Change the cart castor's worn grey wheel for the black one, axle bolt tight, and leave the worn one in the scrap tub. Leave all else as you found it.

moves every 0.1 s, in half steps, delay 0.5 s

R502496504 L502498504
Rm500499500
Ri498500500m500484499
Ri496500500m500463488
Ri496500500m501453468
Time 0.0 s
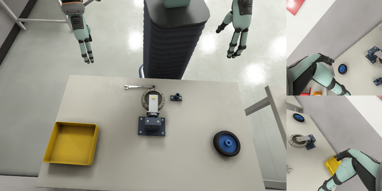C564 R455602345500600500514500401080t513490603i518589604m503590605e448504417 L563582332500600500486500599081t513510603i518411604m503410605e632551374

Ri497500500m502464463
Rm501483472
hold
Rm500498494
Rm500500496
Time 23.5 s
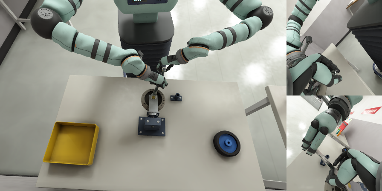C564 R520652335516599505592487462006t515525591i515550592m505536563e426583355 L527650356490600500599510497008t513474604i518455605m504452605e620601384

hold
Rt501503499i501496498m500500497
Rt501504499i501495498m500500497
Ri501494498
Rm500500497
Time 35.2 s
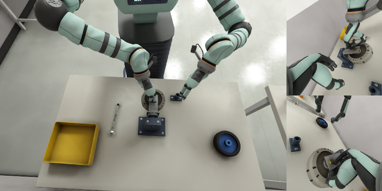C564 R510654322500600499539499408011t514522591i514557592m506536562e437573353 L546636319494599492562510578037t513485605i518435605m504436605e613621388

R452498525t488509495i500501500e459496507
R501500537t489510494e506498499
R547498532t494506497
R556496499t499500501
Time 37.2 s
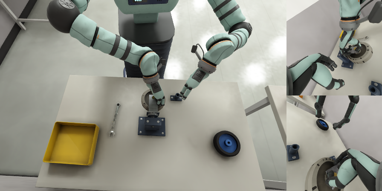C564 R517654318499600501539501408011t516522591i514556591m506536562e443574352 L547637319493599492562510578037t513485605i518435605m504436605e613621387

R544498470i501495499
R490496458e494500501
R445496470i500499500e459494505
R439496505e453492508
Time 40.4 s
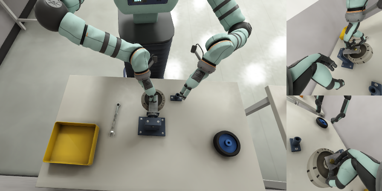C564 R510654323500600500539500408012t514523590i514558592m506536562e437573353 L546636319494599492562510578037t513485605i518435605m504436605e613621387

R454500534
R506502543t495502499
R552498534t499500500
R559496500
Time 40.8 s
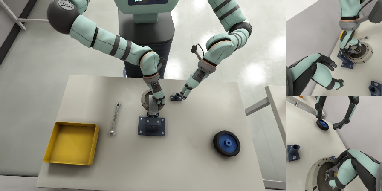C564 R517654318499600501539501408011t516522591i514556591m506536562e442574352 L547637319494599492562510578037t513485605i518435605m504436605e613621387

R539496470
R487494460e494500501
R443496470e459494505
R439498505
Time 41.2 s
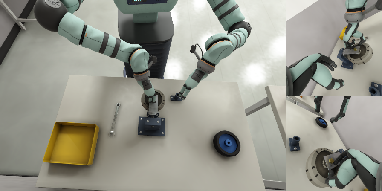C564 R510654322500600500539500408011t514522591i514557592m506536562e436573353 L545637319494600492562510578037t513485605i518435605m504436605e613621387

R454502534
R506500543t495502499
R552498534
R558496498
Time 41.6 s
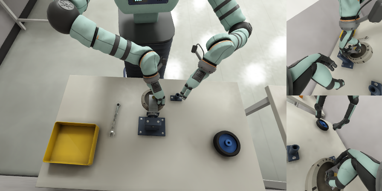C564 R517654318499600501539501408011t516522591i514556591m506536562e442574352 L547637319493599492562510578037t513485605i518435605m504436605e613621388

R539496470
R489494459e494500501
R446496471e463494505
R439498505t499500500
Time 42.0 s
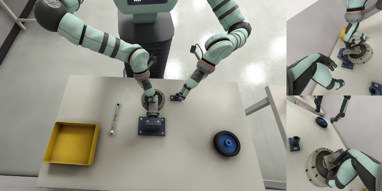C564 R510654322500600500539500408012t515522591i514557592m506536562e436573353 L545637319494600492562510578037t513485605i518435605m504436605e613621387

R452500534t494501500
R504502544t495502499
R551498532t498501500
R558496498t499500500
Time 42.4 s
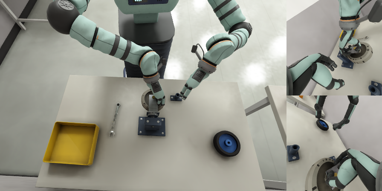C564 R517653318499600501539501408011t515522590i514556591m506536562e442574352 L547637319493599492562510578037t513485605i518435605m504436605e613621387

R540496471
R489494461
R445496470
R439498505e453492508
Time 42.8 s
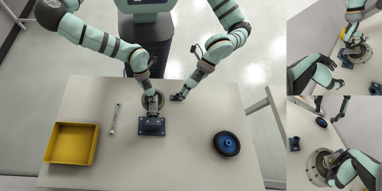C564 R509654322500600500539500408011t516522591i514556591m506536562e436574353 L545637319494600492562510578037t513485605i518435605m504436605e613621387

R455500533e466490506
R509500544t496502499e508500499
R552498534e542504492
R556496499t500501500e551504493
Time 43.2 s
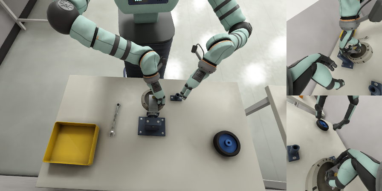C564 R517653318499600501539501408012t516522591i514556591m506536562e442575352 L547637319493599492562510578037t513485605i518435605m504436605e613621388

R536496469
R486494458
R447498469
R462498499t499500500
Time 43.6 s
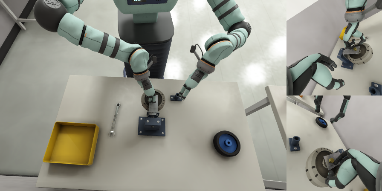C564 R510654322500600500539500408012t514522591i514556592m506536562e436574353 L545637319494600492562510578037t513485605i518435605m504436605e613621387

R487502521t494502499
R504502520t495502499
Rt498501499
Rt499500500
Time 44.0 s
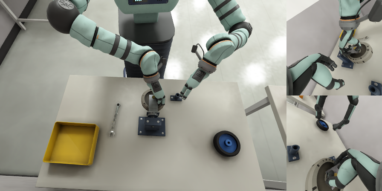C564 R517653318499600501539501408011t515523591i514556591m506536562e442574352 L547637319493599492562510578037t513485605i518435605m504436605e613621388

R501496506
R498496505500498500500
R499498503500486500500
R500500500499474498500
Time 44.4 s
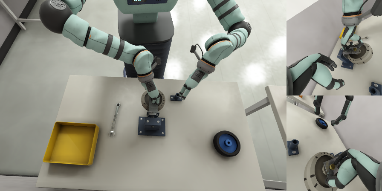C564 R513654320500600501539501408011t515522590i514556591m506536562e439574353 L545637319494600492562510578037t513485605i518435605m504436605e613621387

R498500501499470498500
R499500503500468500500
R499500503500468500500
R500498500500470500500e496490502
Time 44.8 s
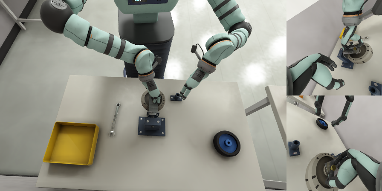C564 R513653320500600501540501408011t514522590i514556591m506536562e439574353 L546636319494599492562510578037t513485605i518435605m504436605e613621388

R500498500500482500500
hold
hold
hold
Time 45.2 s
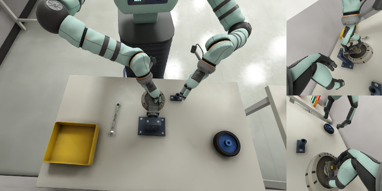C564 R514654320500600500559500419011t514522590i514556591m506536562e435575353 L546637319494599492562510578037t513485605i518435605m504436605e613621387

Ri500501500
R497498503
hold
R497498503i500500501
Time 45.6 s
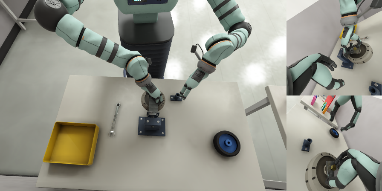C564 R514654320500600500570500428011t514522590i514556591m506536562e435573353 L546637319494599492562510578037t513485605i518435605m504436605e613621387

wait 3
Rt501505500i501495500
hold
Ri500495500
Ri500495500
Rt500501500i500495500
Rt500498500i500500501
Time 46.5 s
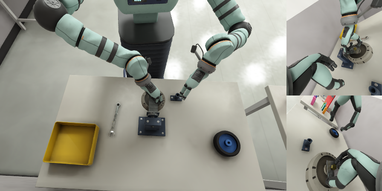C564 R513654320500600500570500428011t514522590i514557592m506536562e434573353 L546637319494599492562510578037t513485605i518435605m504436605e613621387

Rt500499499i500499499m500500499
Rt500502498i501497498m500500498
Rt500504498i501495497m500500497
Rm500500497
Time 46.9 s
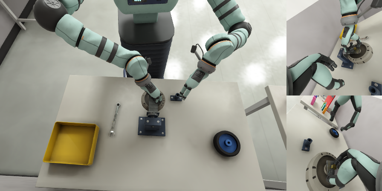C564 R513654320500600500570500428004t515527590i515551591m506536562e434573353 L546637319494599492562510578037t513485605i518435605m504436605e613621387

R497498503500492500500t501505499i501494498m500500497
R497498503500476500500m500500497
R499498503500466500500
R500498504500464500500m500500497
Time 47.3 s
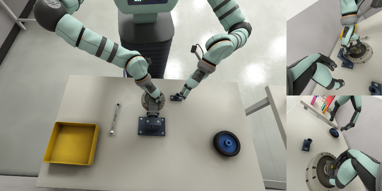C564 R513654320500600500570500428004t515526590i515550591m506536562e435573353 L546637319494599492562510578037t513485605i518435605m504436605e613621387

R499494503500472500500t500504498e518474501
R499486503500486500500m500500497
R497476503
R497466503
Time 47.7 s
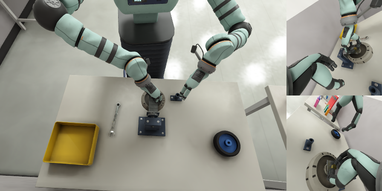C564 R513654320500600500575501434002t515528590i515549591m506536558e435572353 L546637319494599492562510578037t513485605i518435605m504436605e613621387

R500458504m500501499
R500452504
R499450503
R499450503
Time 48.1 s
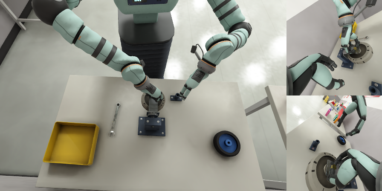C564 R514653320499600501587501450002t515528590i516549591m506536555e437568354 L546637319494599492562510578037t513485605i518435605m504436605e613621387

R499462503
R499482503
hold
R499498503
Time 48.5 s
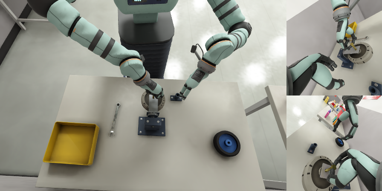C564 R513645320500600500587501450002t515528590i516549591m506537553e436562355 L546637319494599492562510578037t513485605i518435605m504436605e613621387

hold
R484494507499508498500 L495500502499506503500t500495500i500504500m500504500
R454490514499520498500 L486504504496520506500
R434486518500528500500 L478506505495530509500t500495500i500504500m500504500
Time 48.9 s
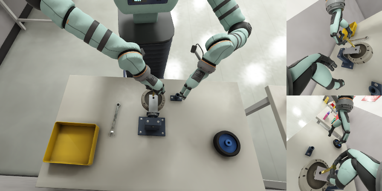C564 R513638320499600500587501451003t515528590i516549591m506537553e434558357 L546637319494599492562510578037t513485605i518435605m504436605e613621387

R428486521500532500500 L476508504496532511500t500496500i500504500m500504500
R428486521500534500500 L477510502496532511500m500504500
R430486520500534500500 L478510501496532511500t500500499i500501501m500501501
R434488518500530500500 L479508503496532511500t501491498i499504500m500502500
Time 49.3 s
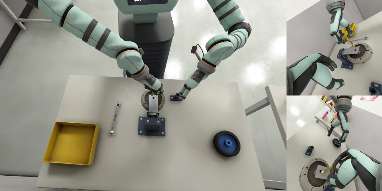C564 R511637320500600500584500447003t515528590i516549591m506537553e433557357 L545637319492599492565511575033t513483605i518437605m504437605e613622388

R440488518501528502500e459494527 L479508503494532511500t500499500i500501500m500501500
R458490514501520502500e476490519 L477508503494532511500t500495499i500504499m500503499
R481494506 L479510503495532509500t499503501i500500501m500501500
R496498502500502500500 L479510503495532509500i500500501
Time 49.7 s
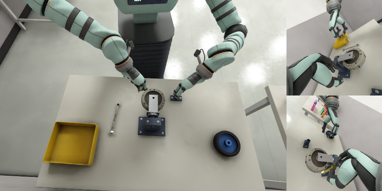C564 R497635324501600500571499430003t515528590i516549591m506537553e421553363 L541639319484598492579518559025t513479605i518441605m504442605e611625388

L479510503496532511500i500499500m500499500
L479510503496532511500
L479512503495532509500t500501500
L479516503495530509500
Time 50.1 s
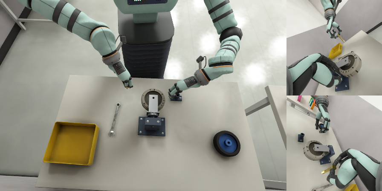C564 R485633327500600500556499417003t515528590i516549591m506537553e411552370 L535642320473596494589527537019t513475604i518444605m504443605e607627387

L481522502495526509500
L487518501496518506500
hold
hold
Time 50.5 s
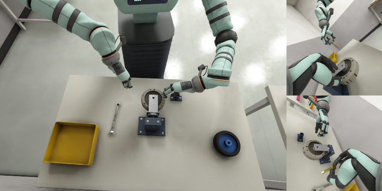C564 R484633327500600500555499416003t515528590i516549591m506537553e411552370 L530645320464593499593536510021t513477605i518444605m504443605e600629384

R502496504 L502498504
L502498504
hold
hold
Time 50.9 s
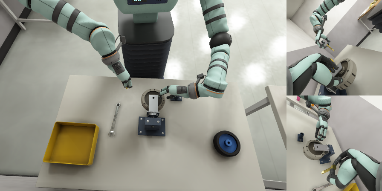C564 R484633327500600500555499416003t515528590i516549591m506537553e411552370 L526649320459591503591541494022t512478604i518443605m504443605e594629381

L501496502
R501496502 L503496501
hold
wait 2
L500516504
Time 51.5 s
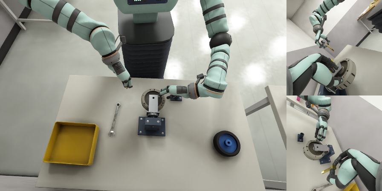C564 R484633327500600500555499416003t515528590i516549591m506537553e411552370 L526649320459591503591541494022t512478604i518443605m504443605e594629381

L498534505
R501498502 L497534503499502498500
L499522503
L501510502500500500500
hold
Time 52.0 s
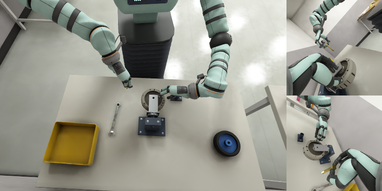C564 R484633327500600500555499416003t515528590i516549591m506537553e411552370 L527649320459591503591541494022t512478604i518443605m504443605e594629381

Rt502505498m500501500
Lm500499501
Lt500497500i500502500m500501501
Lt500495500i500504500m500504501
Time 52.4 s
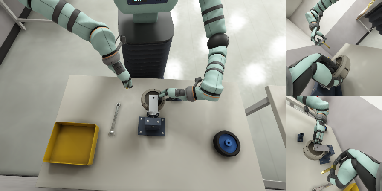C564 R484633327500600500555499416003t515528590i516549591m506537553e411552370 L526656320460591503591540493022t512478604i518443605m504444605e592631382

Lt500495500m500505500
Lt500495500i500504500m500506500
Lt500501500i500504500m500506499
Lt500500499i500505500m500507499
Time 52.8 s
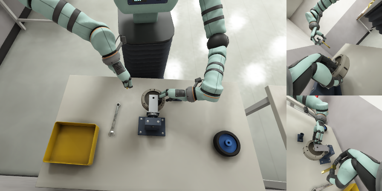C564 R484633327500600500555499416003t515527590i516548591m506538553e411552370 L527657320459591503591541493022t512478604i518443605m504444605e592632382

Lt500500499i500499500m500507499
Lt501491498i500503499m500502499
Lt502479494i499509496m500504497
Lt503471489i499515494m500507496
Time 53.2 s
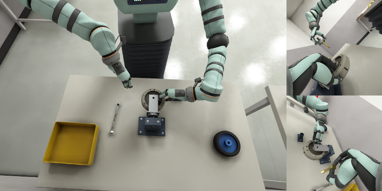C564 R484633327500600500555499416003t516527590i516548591m506538553e411552370 L526657320459591503591541493015t513475605i518447605m504447606e592632382

L500498504t503472488i499516493m501510495
L499496518t503474489
L502496534
L504496553i499517493
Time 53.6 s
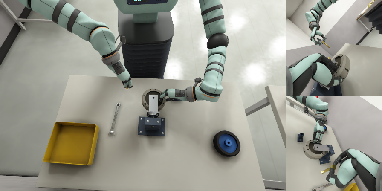C564 R484633327500600500555499416003t516527590i516548591m506538553e411552370 L526657320459591503591541493014t513477605i518449605m503450606e592631382

L504496568t502474489
L506494583
L506484587e535526555
L505456566
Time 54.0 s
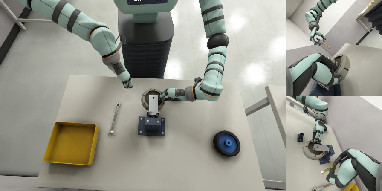C564 R484633327500600500555500416003t516527590i516548591m506538553e411552370 L526657321460591503591541493011t513473604i518449605m504449606e593632383

L502430539
L501426517
L500434504
Rt500506498i501494498 L500458500
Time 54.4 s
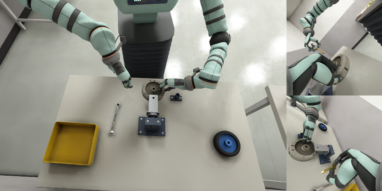C564 R484633327500600500555499416003t516527590i516548591m506538553e411552370 L527657335460592502591540494010t513473604i517449605m504450606e601638393

hold
hold
hold
hold
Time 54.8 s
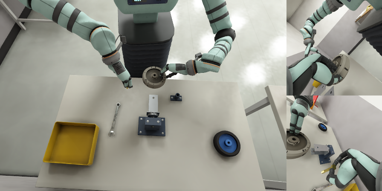C564 R484633327500600500555499416003t516527590i516548591m506538553e411552370 L528647345460592502591540493010t513472604i517449605m504449606e607636396

Lt501475489
L499496503
L499498503
hold
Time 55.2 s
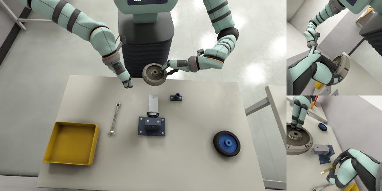C564 R484633327500600500555500416003t515528590i516548592m506538553e411552370 L528640345460592503591540493010t513472604i517449605m504449606e608633394

hold
hold
B501499496
B506497485
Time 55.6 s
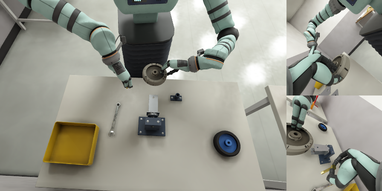C564 R484633327500600500555499416003t515528590i516548592m506538553e411552370 L528640345460592503591540493010t512472604i517449605m504449606e608633394

B512495469
B517493454
Lt505475489m499512494 B521491443
L496496500 B524489436
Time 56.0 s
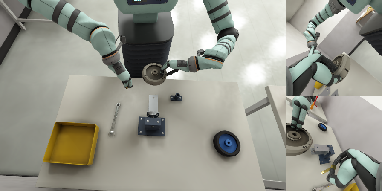C564 R484633327500600500555499416003t515528590i516548592m506538553e411552370 L528641345460592503591540493010t511472604i517450605m504449606e608634394

B525489432
B524489433
Li500517492m501510495 B522490439
B519491448
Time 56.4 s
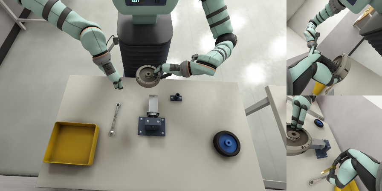C564 R473633325500600499547499412003t515528590i516548592m506538553e403552374 L518641339460591506590541485010t511472604i517450605m505449606e601634381

B515493461
B509496476
hold
hold
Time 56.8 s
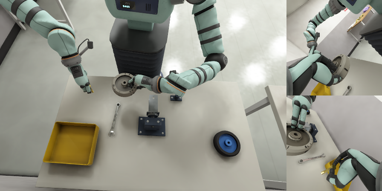C564 R443633323500600500529500404003t515528590i516548592m506538553e385552386 L491641328462592515586540468010t512472604i517449605m502449606e581634352

hold
hold
hold
hold
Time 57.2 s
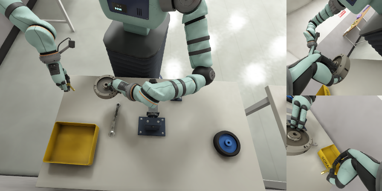C564 R425633326501600500517500401003t515528590i516548592m506538553e376552395 L473641324465592519581540457010t512473604i518450605m503449606e566634337

hold
Ri501493496
hold
hold
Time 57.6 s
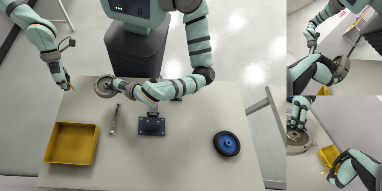C564 R426633326500600499516499401003t515528590i516548592m506538553e376552395 L474640325464591519581540457010t512473604i518450605m503449606e566634337

R477496502500506500500 L479496481500484500500
R454496501500512500500 L456494460499468498500
R466498502 L449494453499464498500
R488498503 L449494453500462500500
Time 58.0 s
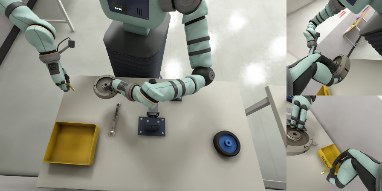C564 R426633326500600500516500401003t515528590i516548592m506538553e376552395 L473641325465592519581540457010t512473604i518450605m503449606e566634337

R499496503501502502500 L451494454500462500500
R503496503 L451494454500462500500
L451496454500462500500e451504498
L449494453497462499500
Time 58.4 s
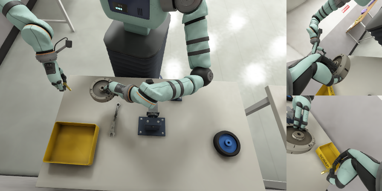C564 R421633326500600500512499401003t515527590i516548592m506538553e374552397 L469641320463592515586539467011t512473604i518450605m503449606e563634336

L449494453497462499500
L449494453500462500500
L449494455500462500500
L449494455497462499500
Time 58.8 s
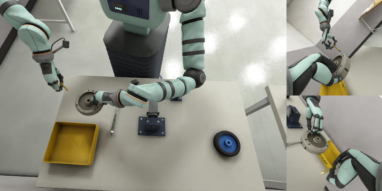C564 R419633326500600500510500401003t515527590i516548592m506538553e374552398 L457641309462592505592538492011t512473604i518450605m503449606e555634334

L449496453497462499500
L449502455497462499500
L450516456497462499500e438484503
L454534461498466501500e450476496
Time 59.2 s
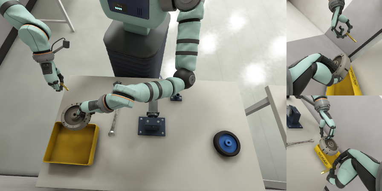C564 R419633326500600500510500401003t515527590i516548592m506538553e374552398 L445641298464593495591537518011t512473604i518450605m503449606e544633334

L474548476498480501500e474484496
L494552492498492501500e493500503
L503532501
hold
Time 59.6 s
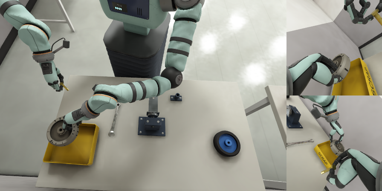C564 R419633326500600500510500401003t515527590i516548592m506538553e374552398 L434641287469594485583535543011t512473604i518450605m503449606e530630334

hold
hold
hold
hold
